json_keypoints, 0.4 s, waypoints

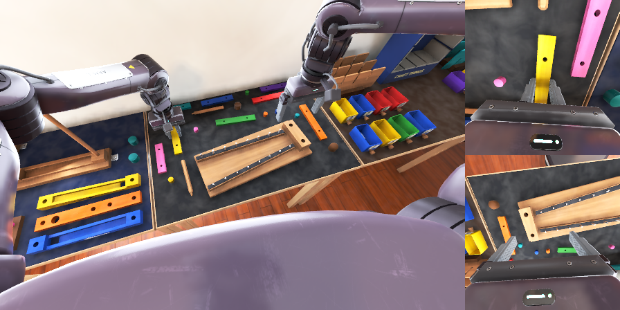R 466 -282 942, 0 0 -100, -9 100 0, 110. L 586 131 774, 0 0 -100, -11 99 0, 27. Base. Camera 122 -14 1364, 48 -9 -87, -19 -98 0
{"right": {"points": [466.0, -282.3, 1061.7, 471.7, -346.8, 941.6, 459.4, -217.4, 941.8]}, "left": {"points": [585.9, 131.1, 894.5, 583.2, 154.1, 774.4, 588.3, 107.5, 774.5]}, "base": [0.0, 0.0, 0.000]}

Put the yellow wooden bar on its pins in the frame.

{"right": {"points": [465.4, -284.2, 1061.1, 471.1, -346.7, 940.0, 458.8, -217.3, 942.3]}, "left": {"points": [583.7, 128.0, 907.6, 582.6, 138.0, 787.6, 584.0, 117.7, 787.6]}}
